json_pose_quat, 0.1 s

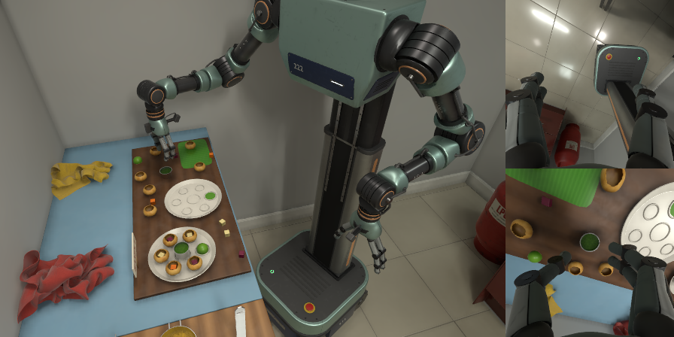R 421 -431 125, 0 0 -100, 0 100 0, 55, tips 0 -37 146, 12 35 147, -12 35 147. L 189 270 53, 0 0 -100, 0 -100 0, 126, tips 0 75 145, 12 -74 147, -12 -74 147. Base. Camera 816 551 859, -50 -60 -63, -77 64 -1
{"right": {"position": [0.421, -0.431, 0.125], "rotation": [0.001, 0.000, -1.000, -0.001], "gripper": 0.055, "thumb": [0.000, -0.037, 0.146], "index": [0.012, 0.035, 0.147], "middle": [-0.012, 0.035, 0.147]}, "left": {"position": [0.189, 0.270, 0.053], "rotation": [0.001, -1.000, 0.000, 0.001], "gripper": 0.126, "thumb": [0.000, 0.075, 0.145], "index": [0.012, -0.074, 0.147], "middle": [-0.012, -0.074, 0.147]}, "base": [0.000, 0.000, 0.000]}

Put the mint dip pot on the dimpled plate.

{"right": {"position": [0.421, -0.431, 0.116], "rotation": [0.001, 0.000, -1.000, 0.000], "thumb": [0.000, -0.036, 0.146], "index": [0.012, 0.036, 0.147], "middle": [-0.012, 0.036, 0.147]}, "left": {"position": [0.189, 0.270, 0.044], "rotation": [0.000, -1.000, 0.000, 0.001]}}
